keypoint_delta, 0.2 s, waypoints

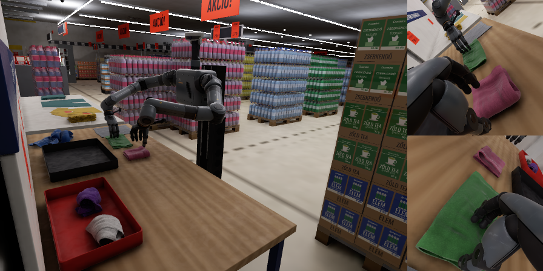R -602 502 1593, 0 100 0, 54 0 -84, 60, tips 17 9 124, 27 85 125, 6 85 125, -16 85 121. L -320 418 1222, -9 99 14, 58 17 -79, 55, tips 17 -11 123, 27 -82 125, 6 -83 125, -16 -83 121. Base. Camera 537, 1 29 96, 100 -4 0

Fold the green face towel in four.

R500514500502500496498500504t500500500i500499500m500499500r500499500 L499500500500500501500500500t500500500i500502500m500500500r500500500 B500500500
